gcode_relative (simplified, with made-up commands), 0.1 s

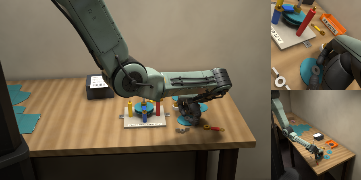R 557 89 851, 1 6 -100, 16 99 6, 16, tips 22 31 128, 23 82 131, 8 52 90, -13 48 80. Base. Camera -135 -673 1528, 46 76 -47, 84 -54 -5

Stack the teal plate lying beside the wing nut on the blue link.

G91 G1 X-0.2 Y-0.3 Z-0.5 A0.0 B0.0 C0.0 S15.4
M100 (thumb) 0.1 1.1 -0.2
M100 (index) -0.2 -2.0 -0.5
